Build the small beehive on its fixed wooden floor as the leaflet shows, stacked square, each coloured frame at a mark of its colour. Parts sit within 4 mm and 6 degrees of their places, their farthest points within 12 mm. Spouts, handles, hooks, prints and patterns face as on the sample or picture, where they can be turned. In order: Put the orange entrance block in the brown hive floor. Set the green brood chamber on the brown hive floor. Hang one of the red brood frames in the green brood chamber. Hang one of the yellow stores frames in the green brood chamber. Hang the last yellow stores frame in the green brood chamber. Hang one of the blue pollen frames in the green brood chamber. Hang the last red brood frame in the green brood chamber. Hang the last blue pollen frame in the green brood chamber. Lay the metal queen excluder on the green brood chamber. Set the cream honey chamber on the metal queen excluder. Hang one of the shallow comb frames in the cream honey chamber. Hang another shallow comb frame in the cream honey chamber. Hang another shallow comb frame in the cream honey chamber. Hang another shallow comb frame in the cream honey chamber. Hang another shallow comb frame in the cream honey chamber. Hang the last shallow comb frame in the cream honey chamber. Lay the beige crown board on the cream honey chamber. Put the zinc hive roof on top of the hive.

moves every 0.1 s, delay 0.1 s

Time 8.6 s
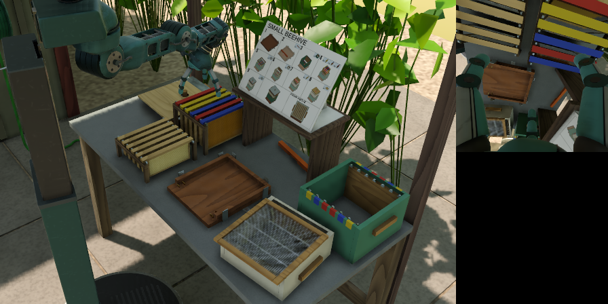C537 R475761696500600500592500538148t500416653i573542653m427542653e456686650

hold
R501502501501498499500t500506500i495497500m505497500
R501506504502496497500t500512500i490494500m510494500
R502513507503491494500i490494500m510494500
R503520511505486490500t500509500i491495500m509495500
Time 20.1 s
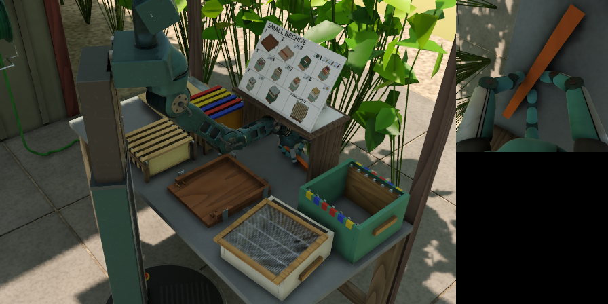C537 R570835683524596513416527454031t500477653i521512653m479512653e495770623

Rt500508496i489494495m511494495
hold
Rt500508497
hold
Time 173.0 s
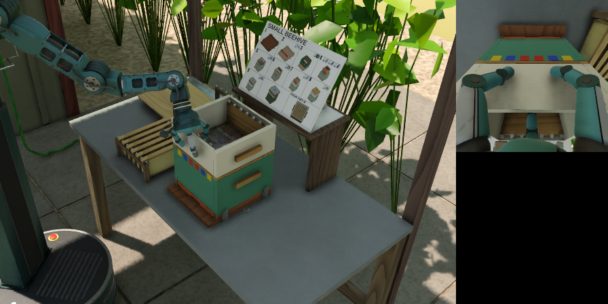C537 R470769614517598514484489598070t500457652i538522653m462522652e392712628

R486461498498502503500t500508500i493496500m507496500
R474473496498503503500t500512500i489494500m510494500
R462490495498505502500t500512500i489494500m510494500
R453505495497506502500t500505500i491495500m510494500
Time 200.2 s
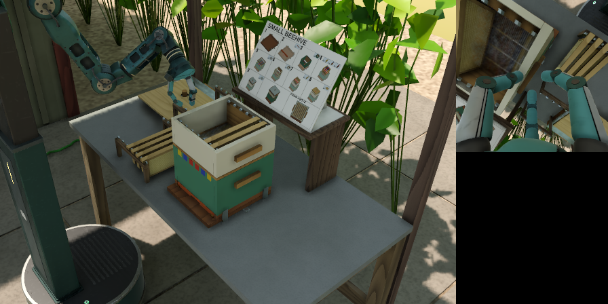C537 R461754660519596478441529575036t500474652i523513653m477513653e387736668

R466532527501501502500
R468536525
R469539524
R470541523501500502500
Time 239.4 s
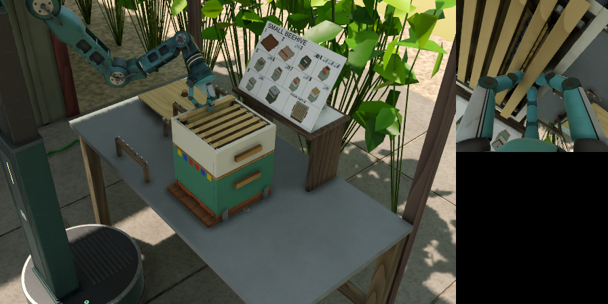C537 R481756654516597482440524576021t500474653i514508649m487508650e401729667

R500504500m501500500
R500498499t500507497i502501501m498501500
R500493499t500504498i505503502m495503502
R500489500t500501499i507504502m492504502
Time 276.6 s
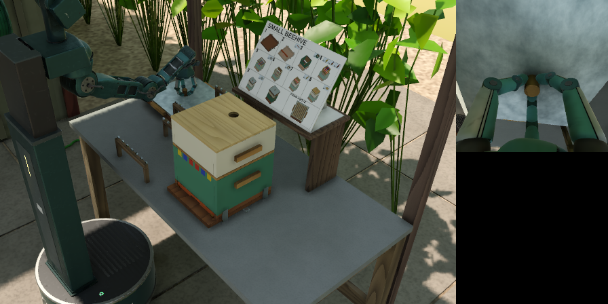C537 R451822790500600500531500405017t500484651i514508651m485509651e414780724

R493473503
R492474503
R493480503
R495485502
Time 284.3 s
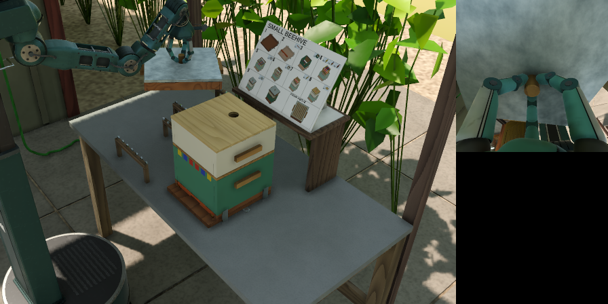C537 R457738711495600495476494403017t500484651i514508651m485509651e409723677

R526484450501513500500
R525486448501514500500
R524487447500514501500i465478469m537479467
R523489447500515501500i465478469
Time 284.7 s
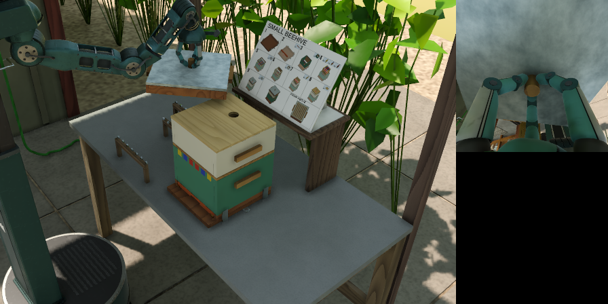C537 R467732690494600498458496409017t500484651i514508651m485509651e415719665

R523492448499516501500i465478469
R523496450498517500500i465478469m536479468
R525500453498518500500i465478469
R527504455499519500500i465478469
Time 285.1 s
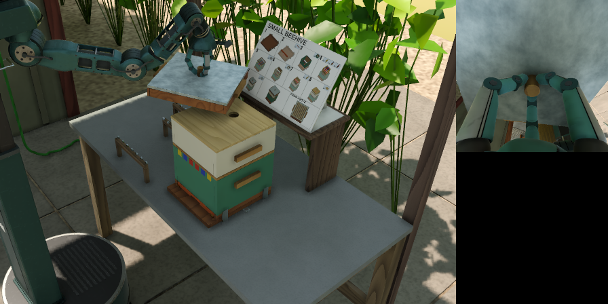C537 R477730669492600498438494422017t500484651i514508651m485509651e419713652

R527507457499520500500i465478469
R525510458499520498500i465478469
R524511460499520497500i465478469
R522512462499520496500i465478469
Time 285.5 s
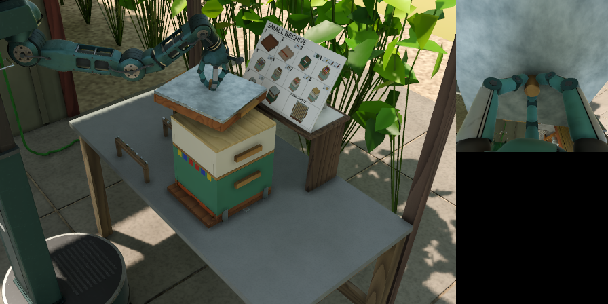C537 R488734651492600500419493442017t500484651i514508651m485509651e421709643

R518510466500518495500i465478469
R515509471500515495500i465478469
R510506480500510496500i465478469
R506504488499506497500i465478469
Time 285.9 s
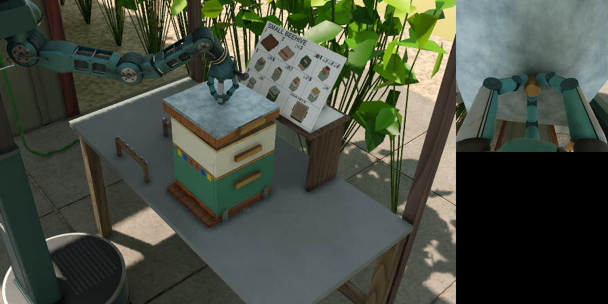C537 R495739637498600501407498463017t500484651i514508651m485509651e420708636

R502501494499503498500i465478469
Ri465478469
Ri465478469
Ri465478469
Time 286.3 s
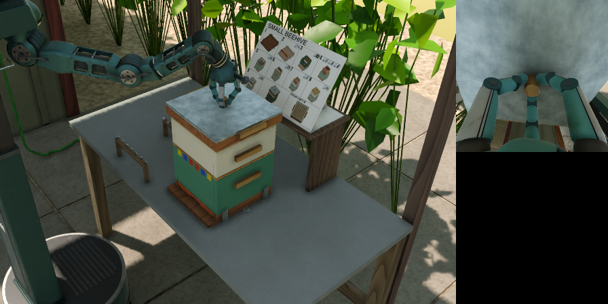C537 R496740635500600500406500467017t500484651i514508651m485509651e420710635

Ri465478469
Ri465478469
R500498501i465478469
R499498502i465478469
Ri465478469
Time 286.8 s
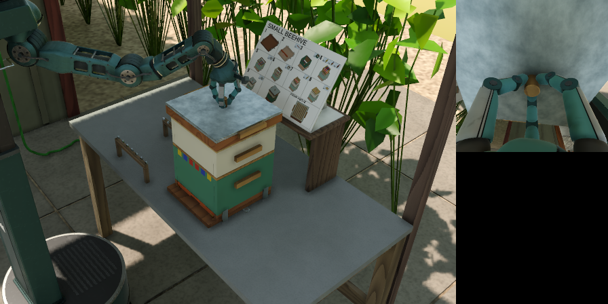C537 R496740635500600500406500467017t500484651i514508651m485509651e420710635

Ri465478469
Ri465478469
Ri465478469
Ri465478469
R499500499i465478469
R499501499i465478470
R499503499i465478470
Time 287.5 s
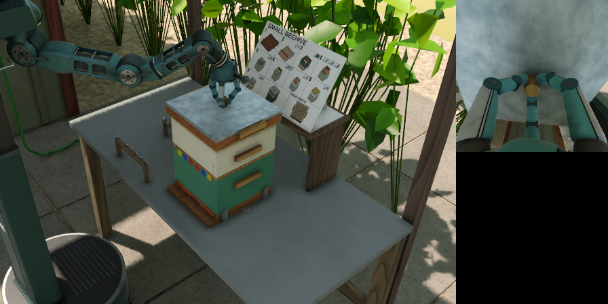C537 R496740635500600500406500467017t500484651i514508651m485509651e420710635

R499505499i465478469
R499507500i465478469
R499509500i465478469
R499509500i465478470
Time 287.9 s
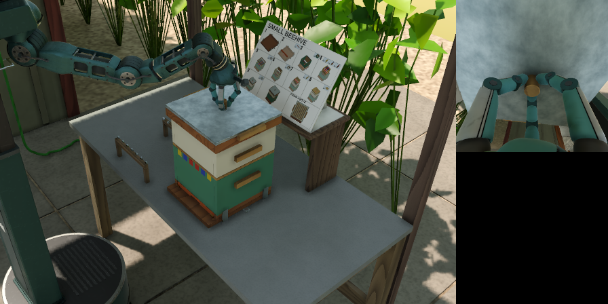C537 R496742635500600500406500467017t500484651i514508651m485509651e420712635

R499510500i465478470
R499510500i465478470
R499511500i465478469
R500509500i465478469
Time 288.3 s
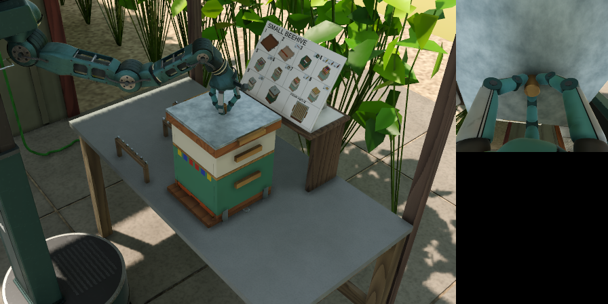C537 R496747635500600500406500467017t500484651i514508651m485509651e419715635

R500507500i465478469
R499504501i466478470
Ri466478470
R499501500i466478470
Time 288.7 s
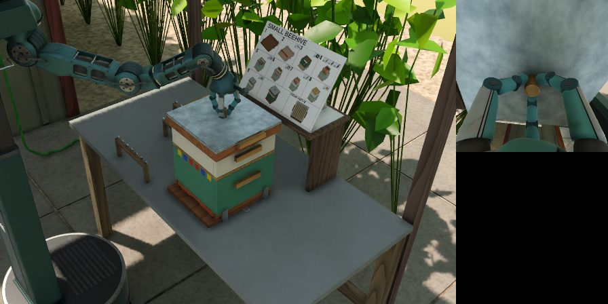C537 R496750635500600500406500467017t500484651i514508651m485509651e418717635

Ri466478469
R500501500i466478470
Ri466478470
Rt500516492i480487488m521488487
Rt500500501i499500500m501500500
R500500500t500499500i501500500m499500500
R500499500t500499500i501501500m499501500
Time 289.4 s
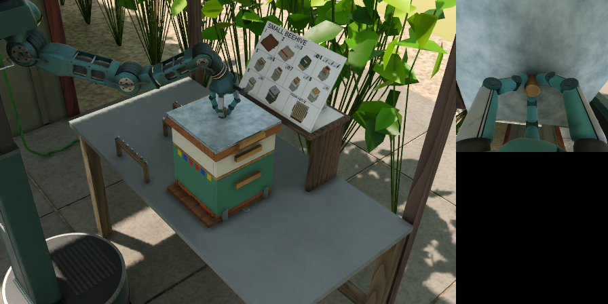C537 R496750635500600500406500467019t500483652i515509652m484509651e418717635

R500496500t500499499i501501500m499501500
R500491500t500498499i502501499m499501499
R499483500t500491500i508505500m492504500
R497476500t500486500i512507500m488507500
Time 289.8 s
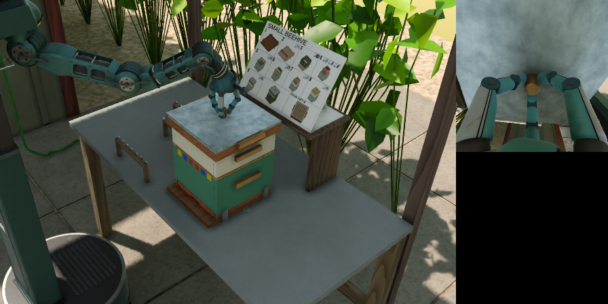C537 R496749635500600500406500467024t500480652i517510652m482511652e419716635

R488473500t500488501m490506501
R474477499
R460483499
R452486498
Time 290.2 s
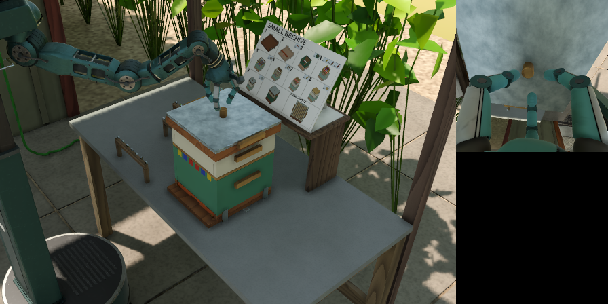C537 R491739634500600500406500467049t500467652i528516652m472516652e418716635

R454488498
R463492498
R477495499
R490499500
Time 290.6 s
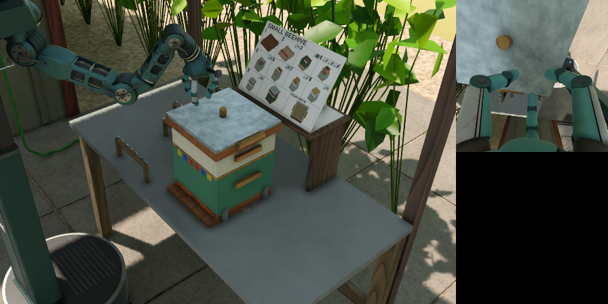C537 R473734634501600500406501467050t500467652i529517652m471517652e414727633

hold
hold
hold
hold
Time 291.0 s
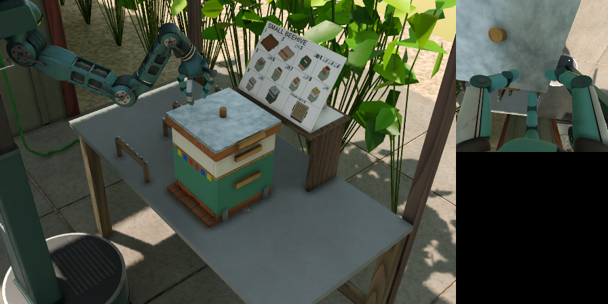C537 R471734634500600500406500467050t500467652i529517652m471517652e414728633

hold
hold
hold
hold
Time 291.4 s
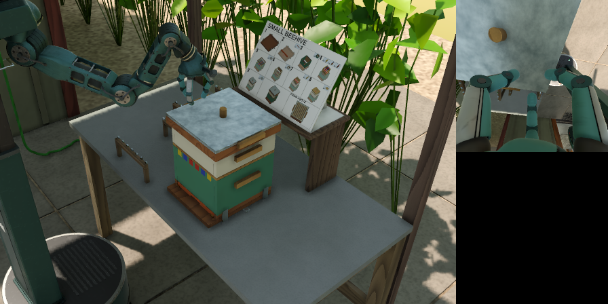C537 R471733634500600500406500467050t500467652i529517652m471517652e414728633

hold
hold
hold
hold
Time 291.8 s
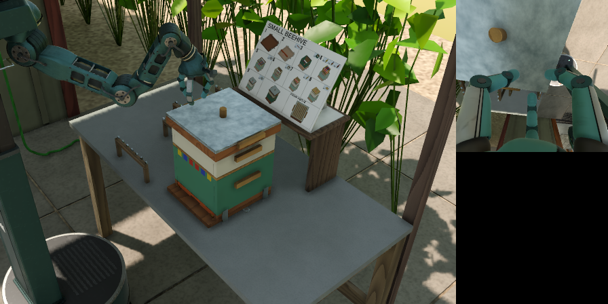C537 R471733634500600500406500467050t500467652i529517652m471517652e414728633

done
